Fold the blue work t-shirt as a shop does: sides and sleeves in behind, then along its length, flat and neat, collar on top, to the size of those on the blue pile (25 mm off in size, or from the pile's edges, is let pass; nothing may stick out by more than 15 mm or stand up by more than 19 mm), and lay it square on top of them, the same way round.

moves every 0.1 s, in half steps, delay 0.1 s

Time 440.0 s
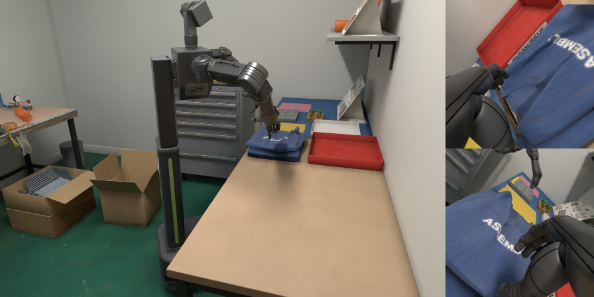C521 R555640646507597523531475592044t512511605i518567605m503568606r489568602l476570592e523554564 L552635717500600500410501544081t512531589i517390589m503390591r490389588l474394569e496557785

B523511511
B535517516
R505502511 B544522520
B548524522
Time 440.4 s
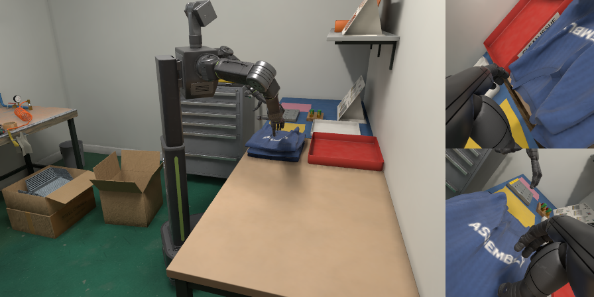C521 R564640657507597524528475593044t512511605i518567605m503568606r489568602l476570592e533554572 L558635728501600500409501541081t512531589i517390589m503390591r490389588l474394569e500557792

B549524522
B547523521
B541520519
B531515515
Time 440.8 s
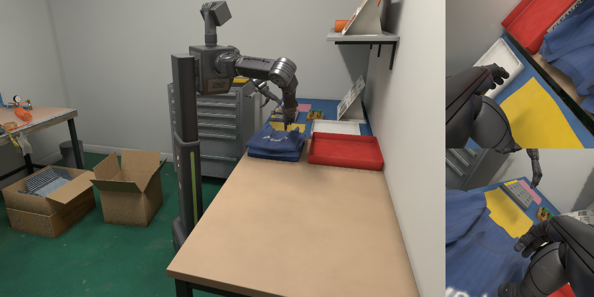C521 R582640681505597524522476594044t512511605i518567605m503568606r489568602l476570592e556554593 L572636751500600500406500535081t512531589i517390589m503390591r490389588l474394569e508557811

B520510509
hold
hold
hold
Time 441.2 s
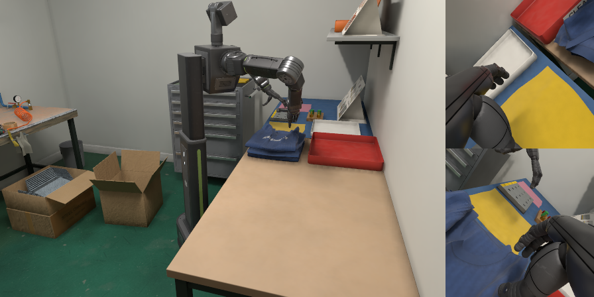C521 R588640689504597524520476595044t512511605i518567605m503568606r489568602l476570592e565554603 L576636760500600499406501533081t512531589i517390589m503390591r490389588l474394569e512557820

hold
hold
hold
hold
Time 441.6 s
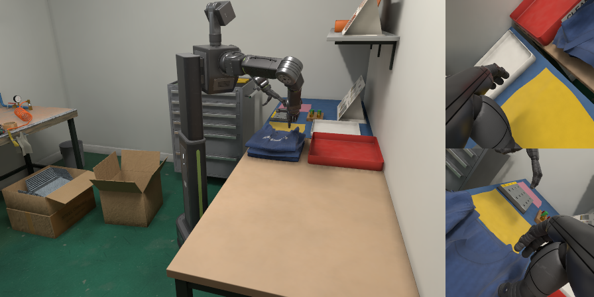C521 R587640688504597524520475595044t512511605i518567605m503568606r489568602l476570592e565554603 L576635758500600500406500533081t512531589i517390589m503390591r490389588l474394569e512557819

hold
hold
hold
hold
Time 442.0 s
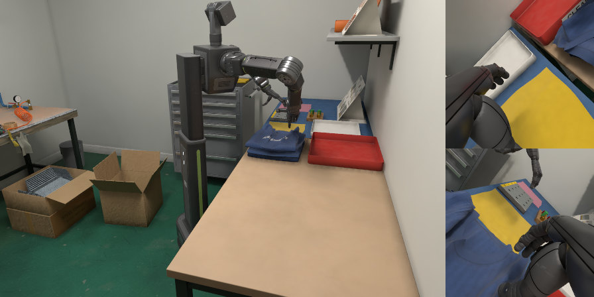C521 R587640688505597524520475595044t512511605i518567605m503568606r489568602l476570592e565554603 L576635759501600500406501533081t512531589i517390589m503390591r490389588l474394569e512557819

hold
hold
Lt500498503i500503504m500501501
Lt501493508i500508508m500506506r500504503l500501502
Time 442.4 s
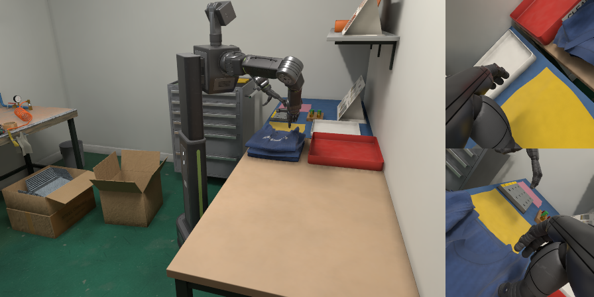C521 R588640688504597524520475595044t512511605i518567605m503568606r489568602l476570592e565554603 L576635759500600500406500533081t512531589i517390590m503390591r490389588l474394569e512557819

Lt501486512i500515512m500510509r500509508l501505506
Lt501483511i501515510m500518512r500517512l502512512
Lt501486507i500514507r500513509l502514513
Lt499492503m500511505l501510509
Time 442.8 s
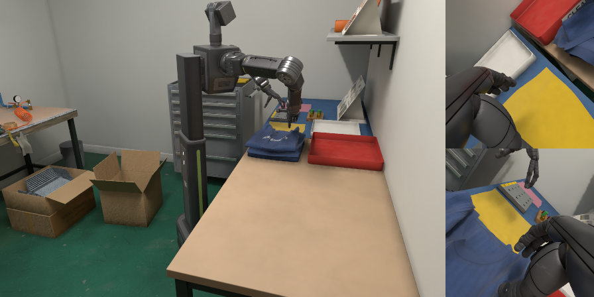C521 R588640688504597524520475595044t512511605i518567605m503568606r489568602l476570592e565554603 L576635759500600500406501533081t513516601i518405602m503403602r490401598l475402578e512557819

Lr500506503
Ll500504503
R499498502 Lr500504502
R501496506496500499500 L496500499498494503500
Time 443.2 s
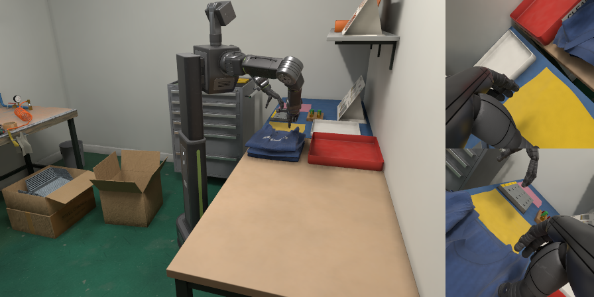C521 R588640688504597524520475595044t512511605i518567605m503568606r489568602l476570592e565554603 L576635759500600500406501533081t512510603i517411604m503410605r490409602l476411585e512557819

R505496511490500501500 L494500498497490505500t500499501i500501501m500501500r500502500l500501501
R507494514484502502500 L493502496496486509500
R510494518483502503500 L493502496495484511500t500498501i500502501m500502500r500502500l500501501
R511494519482502502500 L493504496494482513500
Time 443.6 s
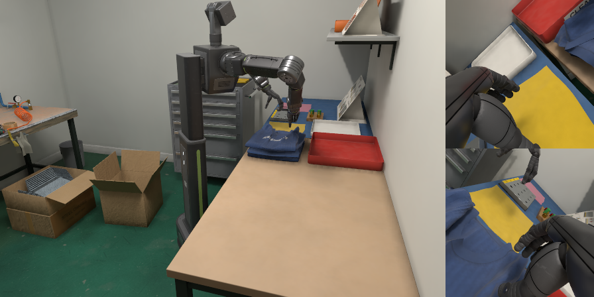C521 R589640690504598519520481596044t512511605i518567605m503568606r489568602l476570592e567553604 L575636758497600498404498528081t512510603i517411604m503411605r490411602l476413586e512557819

R513494520482502502500 L492504495494480513500m500501500r500502500l500502501
R515494522481502504500e530484539 L492504495493478514500t500499500i500502500m500502500
R515492524478502505500e530488541 L490502493493476514500t500498500m500503500r500502500
R517494525478502505500e531486544 L490504493492476516500t500494502i500502501l500499500
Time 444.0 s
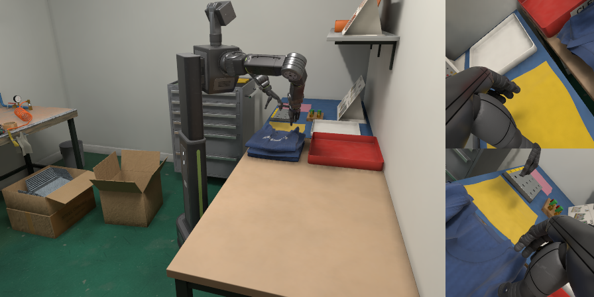C521 R591639693502600508522491597044t512511605i518567605m503568606r489568602l476570592e571551609 L574637757490599494402491517081t512508604i517414605m503413605r490414602l477416588e514558818

R516494527478502505500e532486550 L490504493492474516500t500498500m500501500r500502500l500499500
R516494527476502503500e531490551 L490504493492474516500i500502500m500501500
R516494527475504505500e530494553 L489504495492472516500t500500499i500503500m500502500r500502500l500501501
R516496527475504505500e526504548 L487506494491472518500t500495501i500502500m500503500
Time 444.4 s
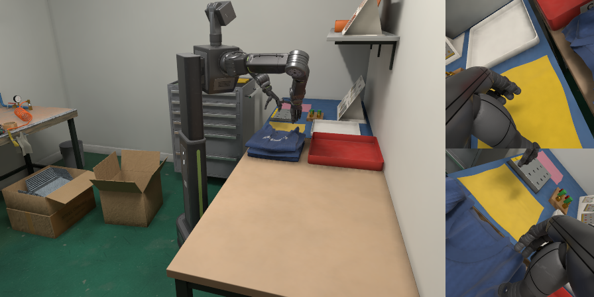C521 R594638696499600495523505597044t512511605i518567605m503568606r489568602l476570592e576549617 L573637756482598487402482503076t513505604i517417606m503415605r490415602l477416588e515558817

R516496527475504505500e524508547 L487506494491472518500t500498500i500501500m500503500r500502500l500501501
R516496527475502505500e522512546 L488506492490470519500i500501500
R517496528474502507500e524514551 L488506492491470521500t500500499i500502500m500502500r500503500
R518498527474502507500e523516553 L488506492491470521500t500496500m500502500l500501501
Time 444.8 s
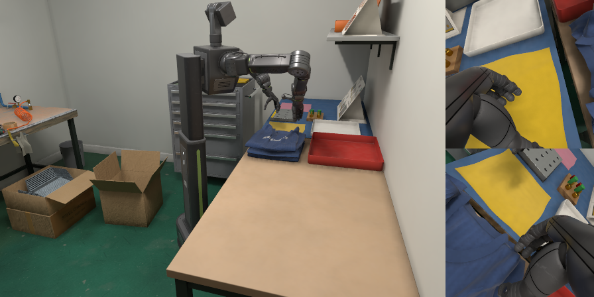C521 R597638700495598481524520595044t512511605i518567605m503568606r489568602l476570592e580550624 L571638755475594478405472488071t513502604i517418606m503418605r490417602l477418589e516559816

R518498527476502508500e522518558 L488506492491470521500t500490501i500505500m500504500r500503500l500501501
R517500525477502506500e519512555 L488506492490468519500t500497500i501500500m500501500
R516498527477502506500 L487506491490468519500i501501500m500502500r500503500l500502501
R517500525475504505500 L486508493490468519500t500503500i500501500
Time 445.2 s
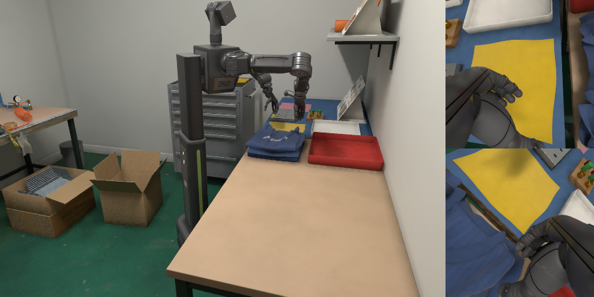C521 R600638704491594467524534591044t512511605i518567605m503568606r489568602l476570592e583552633 L569639753469589468412460474062t513496605i518421606m503421605r490421602l477421590e517560815

R518500527475504505500 L486506493488468521500t500501500m500503500r500503500l500501501
R520502525478502505500 L486508493488468521500t500496500i499500500m500501500
R517502525478502505500 L486506493491470521500t500490500i500502500m500502500r499502500l500502501
R516504523478502505500 L487506491491470521500t500499500i500501500m500501500e506506494
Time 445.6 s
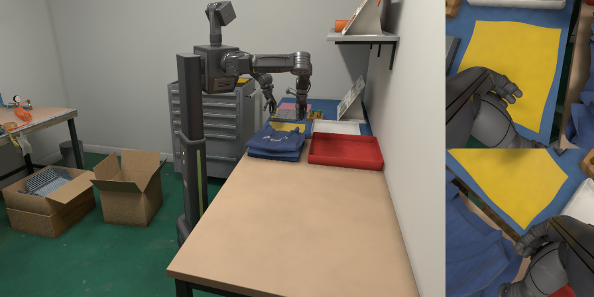C521 R603638708487588455524547585044t512511605i518567605m503568606r489568602l476570592e586553644 L567641752465583456423448462061t513496605i517422606m503423605r490424602l477422591e518562815

R515504522478502505500 L487506491491470521500t500494500i500504500m500504500r500502500l500502501e506504494
R515506522480502506500 L487508494490470519500t500503500i500501500m500503500
R515506522480502506500 L486508493490470519500t500501500i500504500m500503500r500503500l500502500
R513506520482502505500 L487506494491470518500t500497500i500502500
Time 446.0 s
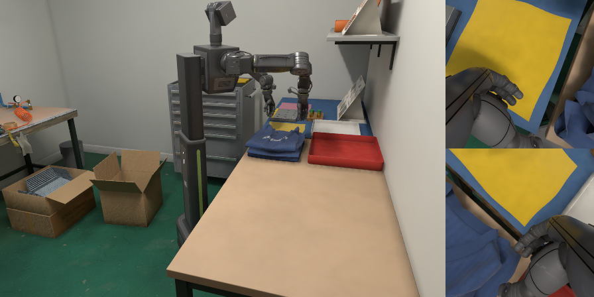C521 R606639712483581445523558578044t512511605i518567605m503568606r489568602l476570592e587554654 L565642750464576446437438453054t513492605i517425606m503426605r490426602l477424592e518563814

R512506518482502505500 L487506494491472518500t501489499i500504500m500502500r500503500l500502500
R512508518482502505500 L488506492491474518500t500499500
R512508518483502503500 L487506491492474516500t500496500i500504500m500503500r500502500l500502500
R511508517483502503500 L488506492492474516500t499505500i500501500m500502500
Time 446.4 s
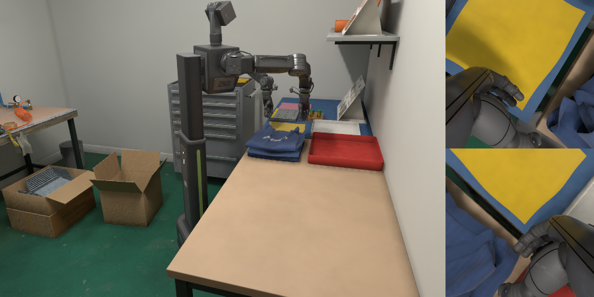C521 R609640715480575437522567571044t512511605i518567605m503568606r489568602l476570592e587557664 L563643749466570437452429448046t513488604i517429606m504428605r490429602l477427592e517565814

R510508514486500503500 L487506494493476517500t500502500i500501500m500502500r500502500l500502500
R508506513486500503500 L487504494493478514500r500501500
R508508513488500504500 L488504492493478514500m499500500r500502500
R507506512488502504500 L490504493494480513500t500495500i500502500m500501500r500501500
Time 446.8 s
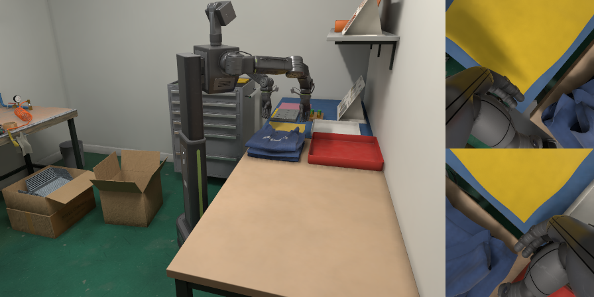C521 R611641717478568431521573565044t512511605i518567605m503568606r489568602l476570592e585560672 L562643748470564429466423445047t513490605i517430606m504431605r489430602l477429592e517567814

R507506512491502503500 L490504493494482513500t500499500m500502500r500501500l500501500
R506506509491500503500 L492504495495484511500t500496500m500501500r500501500
R506506506492500502500 L492502495496486509500t500502500m500501500
L495500497498490506500
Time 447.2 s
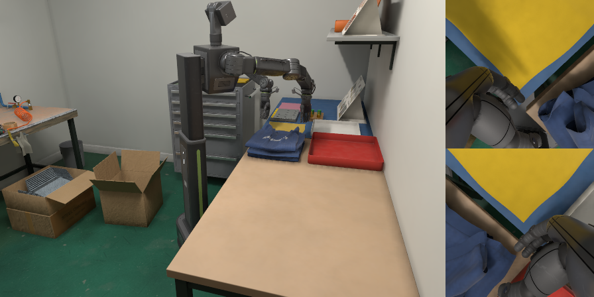C521 R612643719475564427520577560044t512511605i518567605m503568606r489568602l476570592e583564680 L560644747473559424478420445042t513487605i517432606m503432605r490432602l477430592e516569815

L497500498498494503500t500502500
R498498499
hold
hold
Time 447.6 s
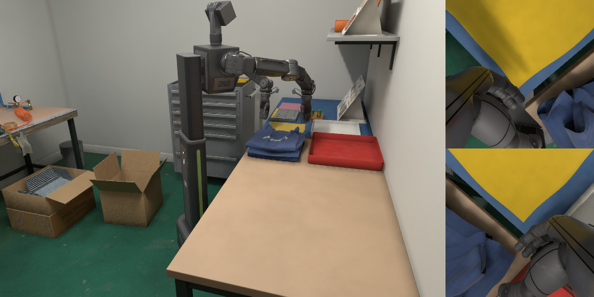C521 R612643719475562426520578559044t512511605i518567605m503568606r489568602l476570592e581566682 L560644746474558423482418445044t513489605i517432606m503432605r490432602l477430592e516569815

hold
hold
R498498496
R497498493
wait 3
Rm500499500l500499499
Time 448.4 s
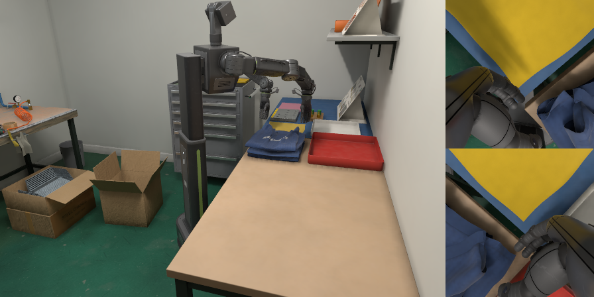C521 R612643719475562426520578559044t512511605i518567605m503568606r489568602l476570592e582566682 L560644746474558423482418445044t513489605i517432606m503432605r490432602l477430592e516569815

R498496496503506499500m500500499l500500499 L498496496504504498500
R497494493506510499500i500501500 L498494492507510497500
R497494491509516497500m500501500l500501500 L498492489509514497500
R496494488511518495500r500501500 L499492487511516495500t500501500r500499500
R497494486511522495500 L499492487512518496500
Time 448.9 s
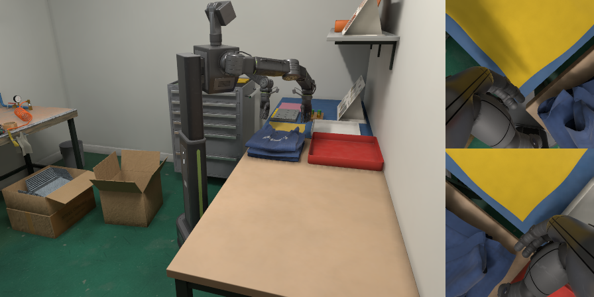C521 R612643719473564428523577560044t512511605i518568605m503568605r489568602l476570591e583565680 L560644746472560425478420444044t513489605i517432606m503432605r490432602l477430592e517569814

R496494488511522495500t500499500l500501500 L498492484513520494500i500499500m500499500l500499500e525484483
R496492488512524493500e511480464 L498492484513522494500e528482480
R494492487514526493500i500501500m500501500r500501500 L498490484514522493500t500501500
R495492485514528493500 L497490483513524492500
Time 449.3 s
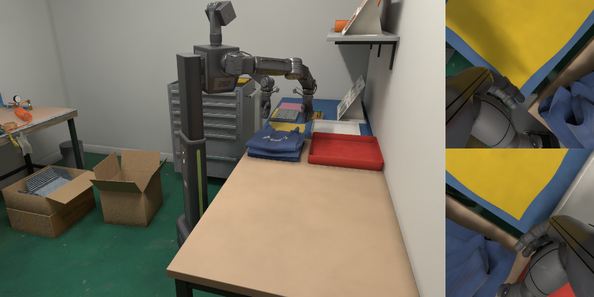C521 R612642717466569436532572561045t512510605i518568605m503568605r489569602l476571592e585562673 L560643744466566433470425441045t513489605i517432606m503431605r489431602l477429592e521566812

R494492484514528493500 L498490482514524490500r500499500
R495494485514530490500 L496492481514526490500
R495494485514530490500t500499500i500501500r500501500l501501500 L498492482517526489500t500501500i500499500m500499500l500499500
R494494487513532487500 L499492480515528488500
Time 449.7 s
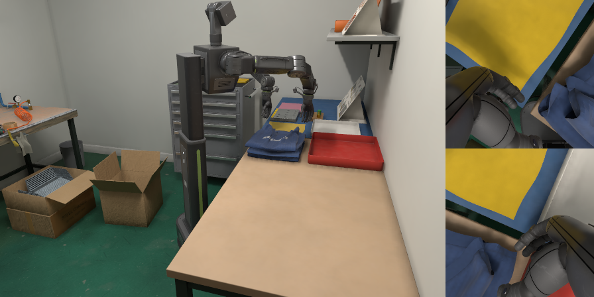C521 R611641715461576448545566560046t512510605i518569605m503569605r489569602l476571591e586558665 L559642742461573443458431441046t512490605i517431606m503431605r489431602l477429592e524564809

R493494486513532487500m500501500 L499492480516528487500t500501500r500499500
R493494486513534487500 L497492479514530485500
R494494484512534486500t500499500i500501500l500501500e501478462 L497494479515530484500t500501500m500499500
R493494486512536486500 L495494478515532484500
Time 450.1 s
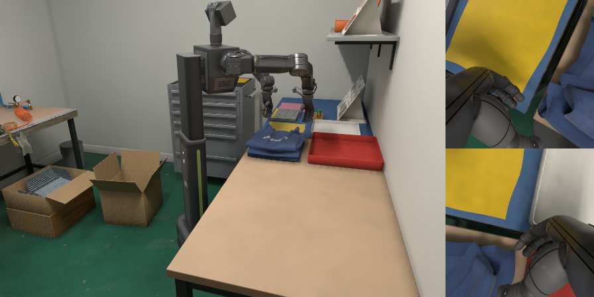C521 R611641713458582461561557555048t512509605i518570605m503570605r489570602l477572591e587555657 L559641739458580457444440443048t512491605i517430606m503430605r489430602l477428592e528562805

R491496485510536485500m500501500r500501500 L495494478514532483500i500499500l500499500
R492496487510536485500e499494466 L495496478514532483500
R492498487510536485500e497500465 L495496478512532482500t500501500r500499500
R492498487509536482500e496502469 L497498479513530480500e520488473
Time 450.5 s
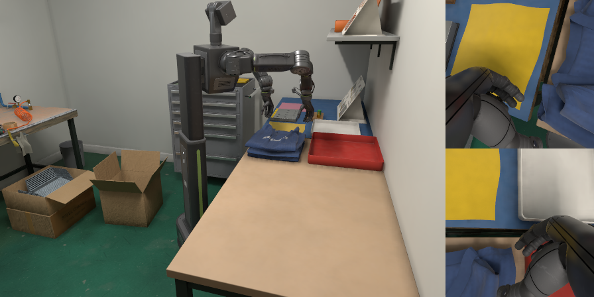C521 R610640712458587475575549545049t512509605i518570605m503570605r489571602l477573591e587552651 L559640736460587471429450450049t512491605i517430606m503430605r489430602l477427592e532560801

R492498487508536481500t500499500i500501500r500501500 L495498478512532479500i500499500m500499500e518490476
R491498489507536483500e496504473 L495498478510532478500e516486479
R491500489507536483500m500501500l500501500e498516474 L494500480509532479500r500499500
R489500491504536483500e499516480 L496498481507532478500
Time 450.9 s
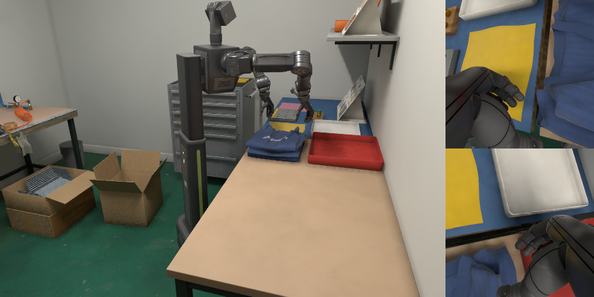C521 R609640710463592487587539530050t512508605i518571605m503571605r489572602l477573591e586552645 L559641733466593484416462461050t512492605i517429606m503429605r489429602l477427592e535558797

R488500490504536483500 L494500480507530478500t500501500l500499500
R487502491502536482500 L497500479507530478500
R487502491502534482500t501499500i500501500 L494502480505530477500i500499500m500499500
R488504492501534484500 L496504481504530479500
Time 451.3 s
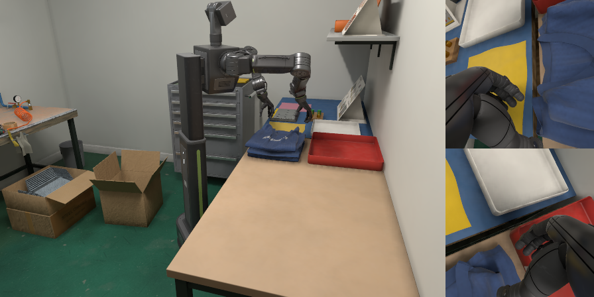C521 R608641709471595496595530512051t512508605i518571605m503571605r489572602l477574591e586554642 L559641730476597493407475475051t512493605i517429606m503429605r489428602l477426592e537557793

R487504494501534484500t500499500 L495504482503530478500
R487504494498532484500 L495504482502528479500
R486504496498530484500m500501500r500501500l500501500 L495504482502528479500t500501500r500499500
R488504497497530486500 L497504483500526481500
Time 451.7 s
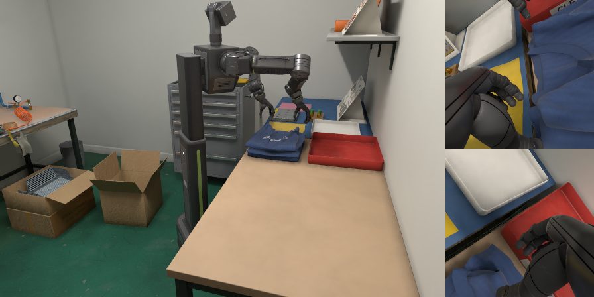C521 R606642707479598502598521493052t513507605i518572605m503572605r489572602l477574591e586556643 L559641727487599499401487491052t512493605i517428606m503428605r489428602l477426592e538559792

R488504497499528487500e505506522 L495504485500526481500e496518502
R488504497498528489500 L497504486498524482500e490528512
R488504497496526488500t500499500e504498531 L496504488498522482500l500499500e488530514
R489504498496524488500e504496534 L496504488498520484500
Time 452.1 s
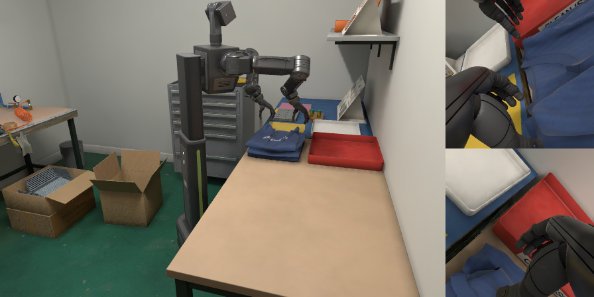C521 R605643707487599503596514477053t512507605i518572605m503572605r489573602l477575591e586557645 L559642724498600500400498506053t512493605i517428606m503428605r489427602l477426592e538561792

R491504499497522491500e504492538 L496506488498520484500
R492504497497520491500e503492535 L498504489497518486500
R492502497497518493500e502492533 L498504489498516489500
R494502498497512493500 L497502493498510492500
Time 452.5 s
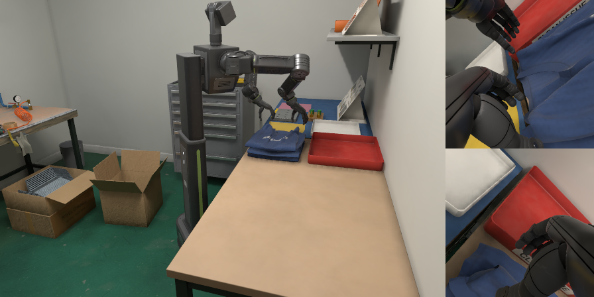C521 R604644706493600503593507464053t512506605i518572605m503572605r489573602l477575591e587556651 L559643722506600499402506517053t512494605i517428606m503428605r489427602l477425591e537564793

hold
hold
hold
hold
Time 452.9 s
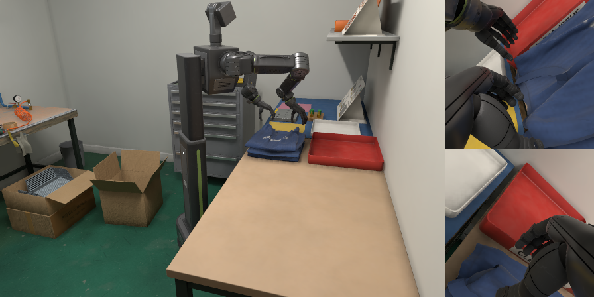C521 R604644706496600502591504459053t512506605i518572605m503572605r489573602l477575591e587555653 L559643721510599498403510522053t512494605i517428606m503428605r489427602l477425592e537565793

hold
hold
R497500501
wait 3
R497508501 L498508499
R497518501 L498516499
R498530499 L498526499
R498536499 L500532500
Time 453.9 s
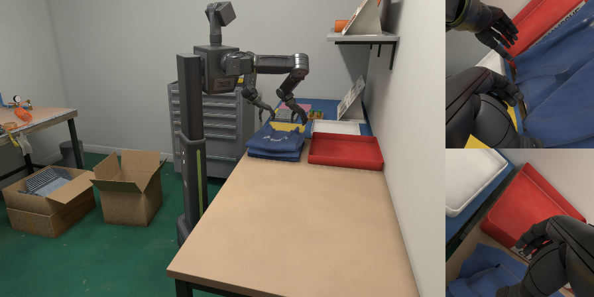C521 R604645706496600502591504459053t512506605i518572605m503572605r489573602l477575591e587556654 L559645721510599498403510522053t512494605i517428606m503428605r489427602l477425592e536566793

R499540497 L501536498
R498540499 L501536498
R497538498 L501532498e487536506
R497532498 L498528499e484538506
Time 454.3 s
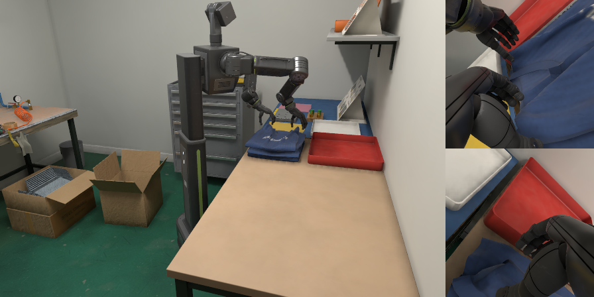C521 R604652706496600502591505459053t512506605i518572605m503572605r489573602l477575591e587561655 L560650721510600498403510521053t512494605i517428606m503428605r489427602l477425592e536571792

R498520499 L498518499e486528507
hold
hold
Rt500501500i500498500m500497500r500497500l500496500 Lt500498500i500502500m500503500r500503500l500503500
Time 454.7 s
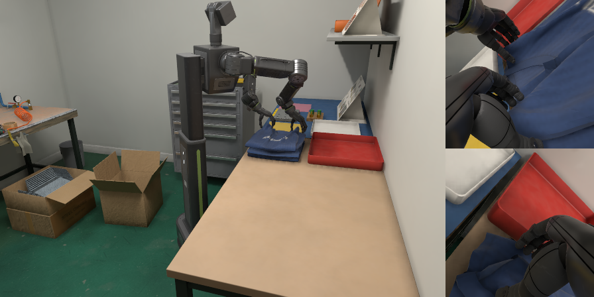C521 R604656706496600502591505459053t512506605i518572605m503572605r489573602l477575591e586563656 L560654721510600498403510522053t512494605i517428606m503428605r489427602l477425592e534576793

Rt500503500i500496500m500495500r500495500l500494500 Lt500496500i500504500m500505500r500505500l500506500
Ri500496500 L497500501t500496500r500505500
Rt500504500i500495500m500495500r500495500l500495500 Lt500496500i500504500m500505500r500505500l500505500
Rt500503500i500495500m500495500r500495500l500494500 Lt500496500i500505500m500505500r500505500l500505500
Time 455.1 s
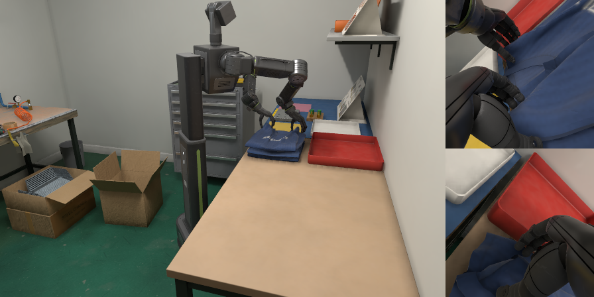C521 R604656706496600502591505459048t513508605i518569605m503568605r489568602l477569592e586563656 L560654721510599498403510522046t512491605i517431606m503432605r489431602l477430592e534576793

Rt500504500i500495500m500495500r500495500l500494500 Lt500496500i500505500m500505500r500505500l500505500
Rt500504500i500495500m500495500r500495500l500495500 Lt500496500i500505500m500505500r500505500l500505500
Rt500504500i500495500m500495500r500495500l500495500 Lt500496500i500506500m500505500r500505500l500505500
Rt500505500i500494500m500495500r500495500l500495500 Lt500495500i500506500m500505500r500505500l500505500
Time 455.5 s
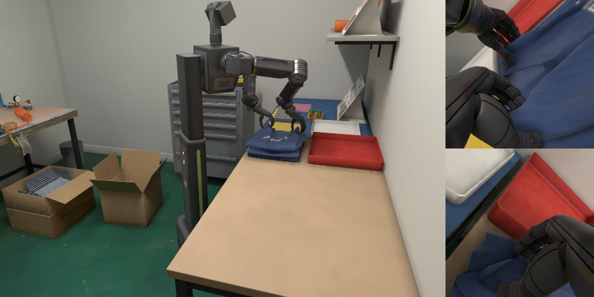C521 R604656706496600502591504459038t513512605i518563606m503562605r489563602l477563592e586563656 L560654721510599498403510521036t512486605i517437606m503438605r489437602l477436592e534576793

Rt500505500i500494500m500495500r500495500l500495500 Lt500495500i500506500m500505500r500505500l500505500
Rt500506500i500494500m500495500r500495500l500495500 Lt500495500i500506500m500505500r500505500l500505500
Rt500506500i500494500m500495500r500494500l500495500 Lt500495500i500506500m500505500r500505500l500505500
Rt500506500i500494500m500495500r500494500l500495500 Lt500495500i500506500m500505500r500505500l500505500
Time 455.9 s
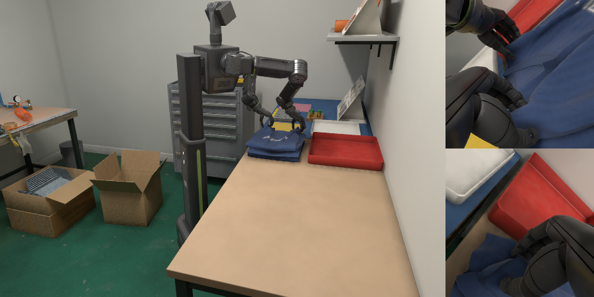C521 R604656706496600502591504459025t513518605i518556606m503556605r489556602l477556592e586563656 L560654721510599498403510521024t513481605i517444606m503444605r489443602l477442592e534576793

Rt500506500i500494500m500495500r500494500l500495500 Lt500495500i500506500m500505500r500505500l500505500
Rt500506500i500494500m500495500r500494500l500495500 Lt500495500i500507500m500505500r500505500l500505500
Rt500506500i500494500m500495500r500494500l500495500 Lt500494500i500507500m500505500r500505500l500505500
Rt500506500i500493500m500495500r500494500l500495500 Lt500494500i500507499m500505500r500505500l500505500
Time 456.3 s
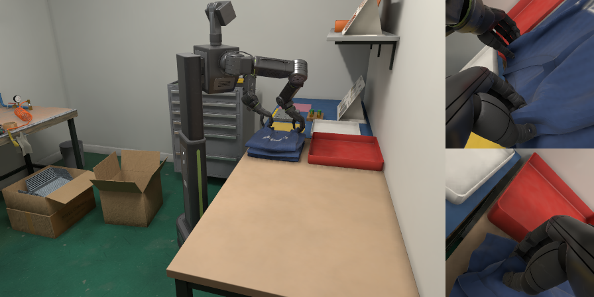C521 R604656706496600502591504459012t513525605i518549606m503550605r489549602l477550592e586563656 L560654721510599498403510521012t513475605i517451606m503450605r489449602l477449592e534576793

Rt500506500i500493499m500495500r500494500l500495500 Lt500494500i500508498m500505500r500505500l500505500
Rt500507500i500493499m500494500r500494500l500495500 Lt500494500m500505500r500505500l500505500
Rt500508499m500494500r500494499l501495500 Lt500492499m500506499r500505500l500505500
Rt500507499m500493499l501496500 Lt500496499m500506500r500506500l500505500
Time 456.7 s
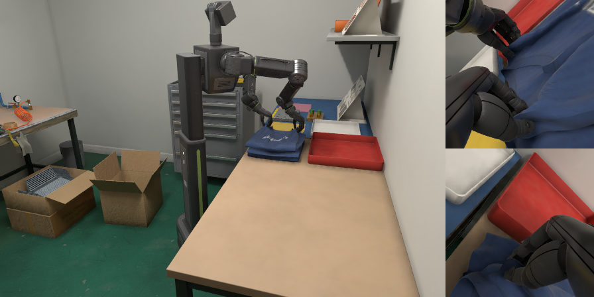C521 R604656706496600502591504459002t513529606i518543606m503545606r489542603l476544592e586563656 L560654721510599498403510521003t513472606i518457606m503455606r489455602l477455592e534576793

Rt500511497m501497498 Lt500492498i500504499m500502499r500505500l500504500
Rt501517494i498492497m501496497 Lt501485496i499507498m501503498
Rt502523492i498489496m501494496 Lt501479493i499510496m501504497
Lt501479492i499511496m501506497
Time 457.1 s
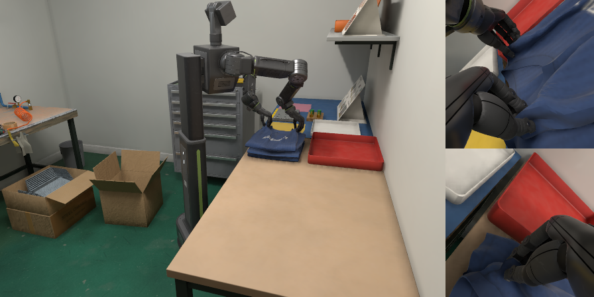C521 R604656706496600502591504459001t513530606i518544606m503543606r489539602l477540592e586563656 L560654721510599498403510521002t513471606i518456606m503457606r489461603l477460592e534576793

Lt501479492i499512495
hold
hold
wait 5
R500498500502500504500 L496498502499502494500
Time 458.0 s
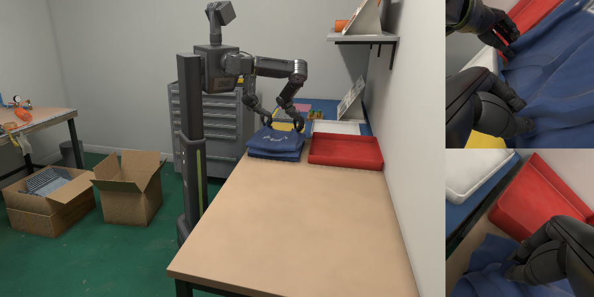C521 R604656706496600502591504459001t513529606i518543606m503543606r489539602l477540592e586563656 L560654721510599498403510521001t513470606i518456606m504457606r489461603l477460592e534576793

R502496501504498508500 L495496504498502489500
R503494502504498512500 L493496507495504485500
R503492502506496513500 L491496511495504482500e474524526
R505492503506496516500 L490496512494504480500e461536534
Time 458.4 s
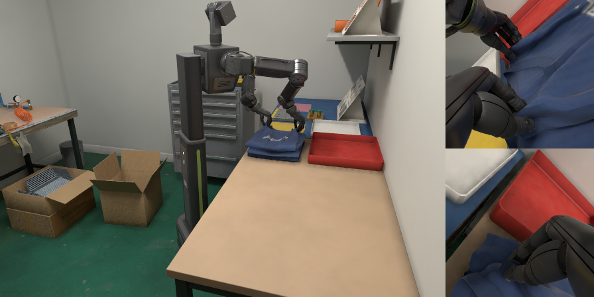C521 R604656706491600504591509460001t513529606i518543606m503543606r489539602l477540592e586563655 L560654721515599496404516523001t513470606i518455606m504457606r489461603l477460592e533577794

R505494503508496517500 L488496514494504477500e449548538
R508494503507496519500 L487498516493504474500e440552540
R509494504507496519500 L487500516494504472500e434554538
R509496504508496520500 L486500517493504471500e428554537
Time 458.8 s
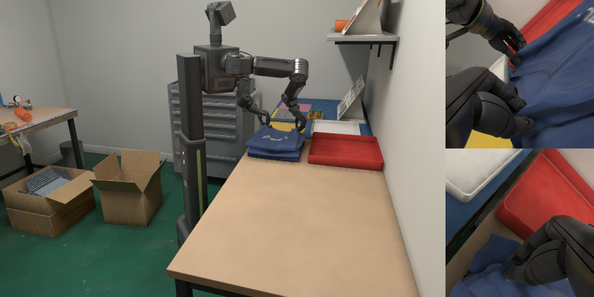C521 R605655707482598507591520463001t513529606i518543606m503543606r489539602l477540592e587562652 L559653723528596492407529524001t513469606i518455606m504457606r489461603l477460592e525583800

R508498505508496520500 L486500517493504471500e428550534
R509500504508496520500 L486502517493504471500e427546531
R508498505508494520500 L487504516493504471500e437538523
R508500505507494519500 L487506516492504473500
